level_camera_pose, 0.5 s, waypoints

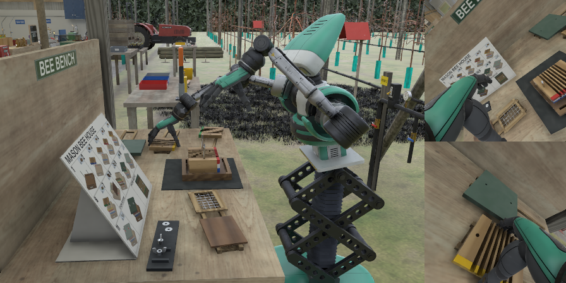R -212 529 1615, -2 100 0, -100 -2 5, 96, tips 15 -17 121, 21 110 122, 4 109 124, -13 109 121, -28 104 103. L 43 265 1153, -1 100 0, 100 1 5, 96, tips 15 25 116, 21 -118 117, 4 -119 118, -13 -119 114, -28 -113 96. Base. Camera 547, 0 30 95, 100 0 0
R447632654498600500400498505096t500500500i500500500m500500500r500500500l500500500 L511566538499600500600501505096t500500500i500500500m500500500r500500500l500500500 B500500500

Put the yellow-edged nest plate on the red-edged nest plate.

R447632654498600500400498505092t500519504i500491503m500496501r500494501l500498501 Lt500501499i500499500l499497497
